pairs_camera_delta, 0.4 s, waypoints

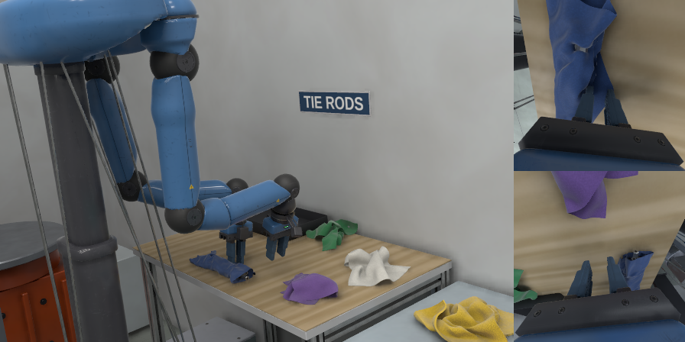R 55 240 1745, -11 87 48, -80 21 -57, 30. L -66 280 1863, -2 99 13, 80 -6 59, 23. Base. Camera 1544, -9 -97 -22

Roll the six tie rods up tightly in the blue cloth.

R: position x=+1 y=+1 z=+1 rotation rx=+0.0 ry=+0.0 rz=+0.1 | L: position x=+6 y=+2 z=+5 rotation rx=+0.8 ry=+0.2 rz=-0.9 grip=+10 | base forward=+1 left=+0 turn_left=+0.0
